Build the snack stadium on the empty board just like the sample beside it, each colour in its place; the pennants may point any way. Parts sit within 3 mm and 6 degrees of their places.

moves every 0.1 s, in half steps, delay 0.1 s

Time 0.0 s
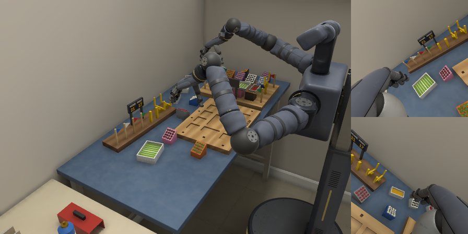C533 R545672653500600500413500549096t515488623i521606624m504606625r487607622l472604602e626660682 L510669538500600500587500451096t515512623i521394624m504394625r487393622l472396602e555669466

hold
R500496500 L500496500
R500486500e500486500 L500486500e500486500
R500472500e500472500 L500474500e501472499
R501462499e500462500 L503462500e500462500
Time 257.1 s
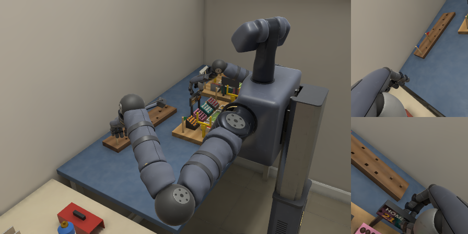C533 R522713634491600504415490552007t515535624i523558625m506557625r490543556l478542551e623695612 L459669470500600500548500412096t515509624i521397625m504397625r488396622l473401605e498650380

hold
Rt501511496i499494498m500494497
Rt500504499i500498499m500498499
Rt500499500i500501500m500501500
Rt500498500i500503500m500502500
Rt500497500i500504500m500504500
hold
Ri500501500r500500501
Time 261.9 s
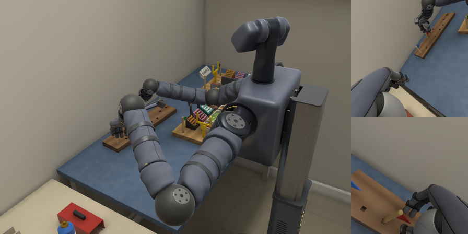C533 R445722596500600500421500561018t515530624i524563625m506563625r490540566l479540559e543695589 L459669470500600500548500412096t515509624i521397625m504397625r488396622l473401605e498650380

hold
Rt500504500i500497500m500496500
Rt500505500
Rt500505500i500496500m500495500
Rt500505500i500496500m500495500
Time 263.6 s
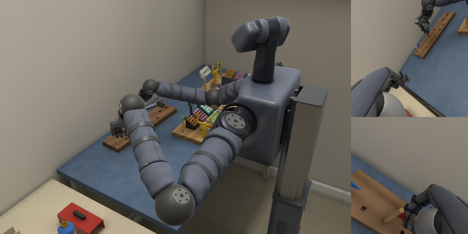C533 R445722596500600500421500561000t515542624i524554625m507553625r491540562l479540556e543694589 L459669470500600500548500412096t515509624i521397625m504397625r488396622l473401605e498650380

Rr500500497l500500498
hold
Rr499500497l500501498
R500496500
R500476500
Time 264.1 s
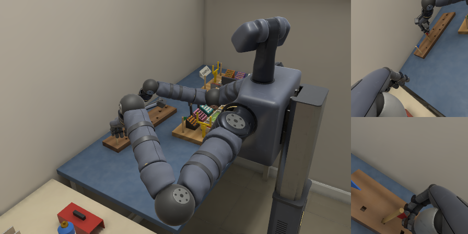C533 R445722596500600500421500561000t515542624i524554625m507553625r490540558l478541553e542694590 L459669470500600500548500412096t515509624i521397625m504397625r488396622l473401605e498650380

R501450498m498489494r500501499l500501498
R507432498500496500500
R517426495500490500500e500476523
R548440483500470500500r500501499
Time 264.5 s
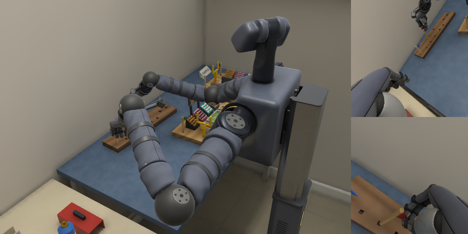C533 R448707594499600500417500556000t515542624i524554625m506553625r490541557l478542551e541690592 L459669470500600500548500412096t515509624i521397625m504397625r488396622l473401605e498650380

R582456474502450501500
R599474468500440500500
R603484467499438502500r500502499
R602492464499438502500
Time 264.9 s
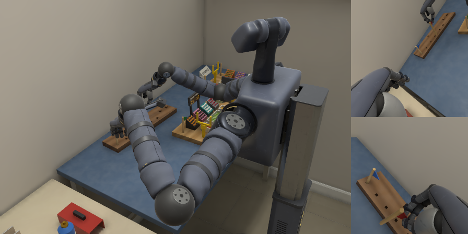C533 R466702588498600500402498520000t515542624i524554625m506553625r490542556l478542551e556695602 L459669470500600500548500412096t515509624i521397625m504397625r488396622l473401605e498650380

R600496464500436500500
R602498464500436500500
R601500466497436501500
R601502466497436501500
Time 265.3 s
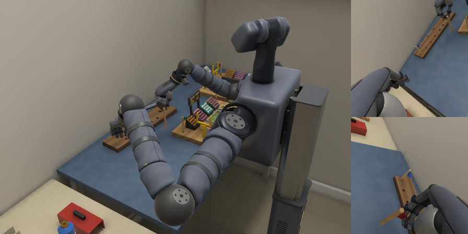C533 R491701580496600500406496467000t515542624i524554625m506553625r490543556l478542551e574699609 L459669470500600500548500412096t515509624i521397625m504397625r488396622l473401605e498650380

R601504466498438499500
R602506464498438499500
R600508464496436499500
R599512466496436501500
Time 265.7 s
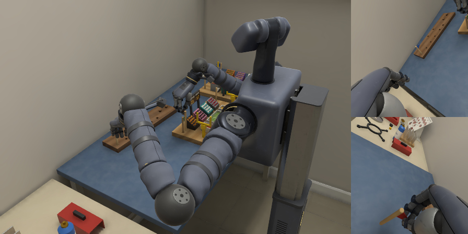C533 R513702572497600497431496428000t515542624i524554625m506553625r490543556l478542551e589699613 L459669470500600500548500412096t515509624i521397625m504397625r488396622l473401605e498650380

R599514466496436501500
R601518466498438499500
R599522466498438499500
R590528469496442499500
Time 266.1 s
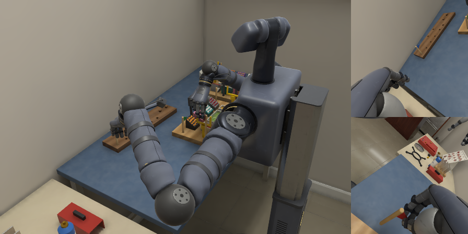C533 R534706564497600495471494404000t515542624i524554625m506553625r490543556l478542551e602698614 L459669470500600500548500412096t515509624i521397625m504397625r488396622l473401605e498650380

R578532473496450499500e542508490
R561538479498462499500
R539538486498476499500
R519524494499488497500
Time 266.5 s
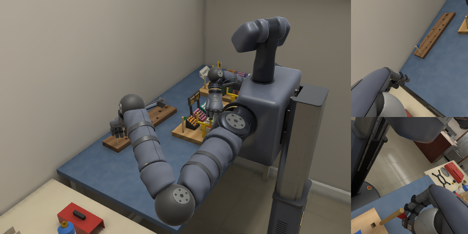C533 R546714560499600493495493400000t515542624i524554625m506553625r490543556l478542551e610699612 L459669470500600500548500412096t515509624i521397625m504397625r488396622l473401605e498650380

R505508498
hold
R500500500
hold
R499506502502500501500
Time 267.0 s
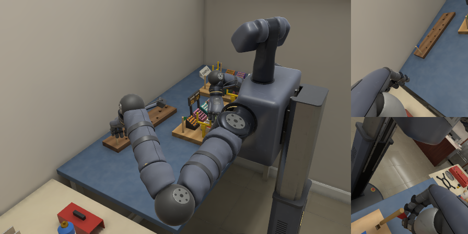C533 R546714560500600493496493400000t515542624i524554625m506553625r490543556l478542551e611700612 L459669470500600500548500412096t515509624i521397625m504397625r488396622l473401605e498650380

R499510504503500499500
R499512504503500499500
R499510504504500499500t501520491
R499506502
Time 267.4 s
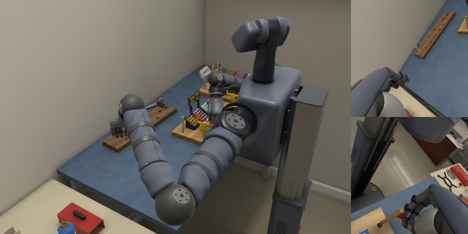C533 R546716561500600495496495400000t515542624i524554625m506553625r490543556l478542551e611700612 L459669470500600500548500412096t515509624i521397625m504397625r488396622l473401605e498650380

hold
hold
hold
R499502502498500499500
R499504502
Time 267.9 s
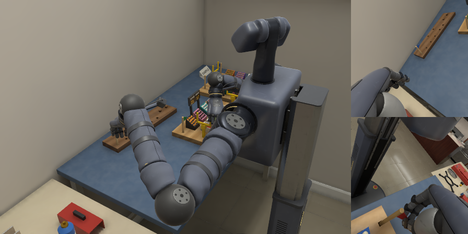C533 R546717561501600495496495400000t515542624i524554625m506553625r490543556l478542551e611700611 L459669470500600500548500412096t515509624i521397625m504397625r488396622l473401605e498650380

R500506500
R500508500
R500508500
R502510501
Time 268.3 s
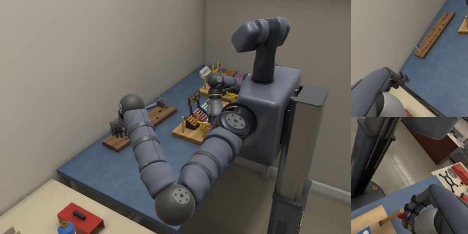C533 R546719561501600495496495400000t515542624i524554625m506553625r490543556l478542551e612700611 L459669470500600500548500412096t515509624i521397625m504397625r488396622l473401605e498650380

R500512500
R500510500
R500510500
R500512500
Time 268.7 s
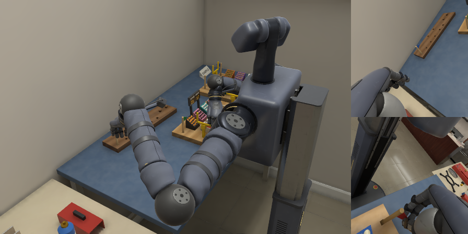C533 R546721561501600495496495400000t515542624i524554625m506553625r490543556l478542551e613701610 L459669470500600500548500412096t515509624i521397625m504397625r488396622l473401605e498650380

R500510500
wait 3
Rt500516494i498493497m500492496
Rt500513496i499494498m500493497
Rt500509497i499496499m500495498
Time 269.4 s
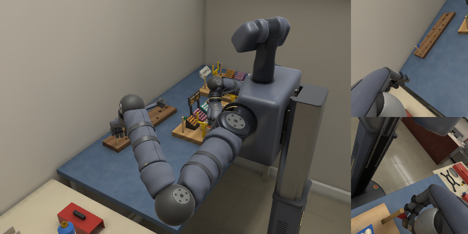C533 R546722561501600495496495400000t515541624i524554625m507553625r490543556l478542551e613701610 L459669470500600500548500412096t515509624i521397625m504397625r488396622l473401605e498650380

Rt500503499i500499500m499498499
Rt500500499i500501500m499500500
Rt500499500i500502500m499502500
Rt500498500i500503500m500503500
Rt500496500i500504500m500504500
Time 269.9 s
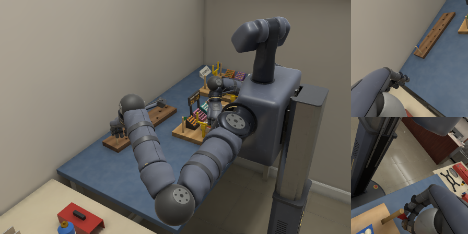C533 R546722561501600495496495400002t515539625i524556625m506555626r490543556l478542551e613701610 L459669470500600500548500412096t515509624i521397625m504397625r488396622l473401605e498650380

Rt500492500i500508500m500508500r500498504l500498504
Ri500505500l500499503
Rr500498507l501498506
Rr500499504
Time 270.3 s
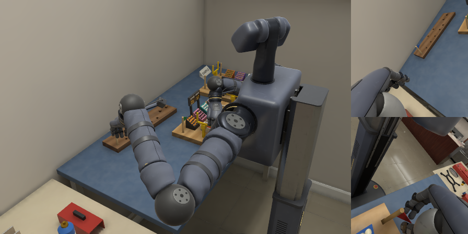C533 R546722561501600495496495400015t515532624i524562625m506562626r490541559l478540554e613701610 L459669470500600500548500412096t515509624i521397625m504397625r488396622l473401605e498650380

Rr500500504l500500503
Rr500500502l500500502
Rr500500502l500500502
Rr500500502
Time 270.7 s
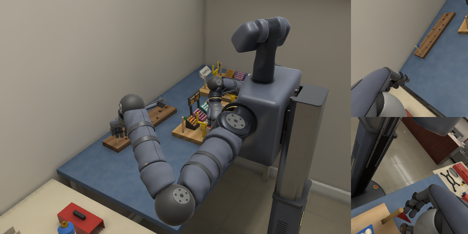C533 R546722561501600495496495400017t515531624i524562625m506563626r490541564l478539558e613701610 L459669470500600500548500412096t515509624i521397625m504397625r488396622l473401605e498650380

hold
Rr500499501
hold
hold
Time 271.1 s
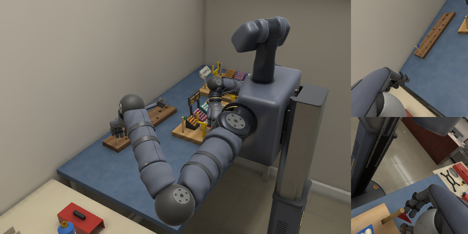C533 R546722561501600495496495400017t515531624i524562625m506563626r490540566l478539559e613701610 L459669470500600500548500412096t515509624i521397625m504397625r488396622l473401605e498650380

hold
R500464500
R496430501500504500500t500499500i500501500
R471418503500516500500
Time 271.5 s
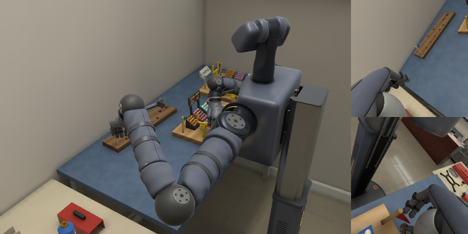C533 R545715561500600495495495400017t515531625i524562625m506563626r490540566l478539559e610699612 L459669470500600500548500412096t515509624i521397625m504397625r488396622l473401605e498650380

R441424504500530500500
R413446507500544500500
R397470510501554498500e425506496
R390482509503558499500e427508491
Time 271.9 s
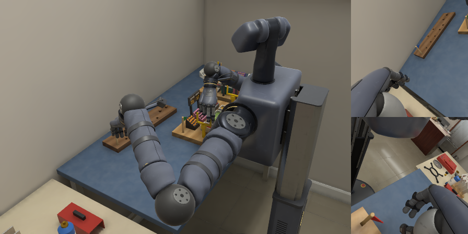C533 R528702563500600495465496407018t515530625i524563625m506563626r490540566l478539559e594698614 L459669470500600500548500412096t515509624i521397625m504397625r488396622l473401605e498650380

R388488509502560501500
R388492509501560503500
R388494511502560501500
R388498511502560501500
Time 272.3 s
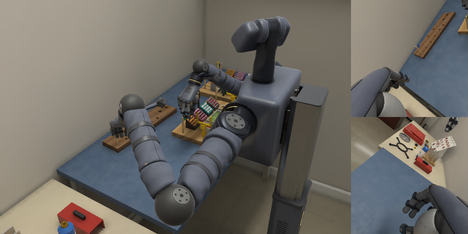C533 R507700564499600497432497427018t515530625i524563625m506563626r490540566l478539559e578698611 L459669470500600500548500412096t515509624i521397625m504397625r488396622l473401605e498650380

R388500511502560501500
R388502511502560501500
R388504509502560501500
R388508509502560501500
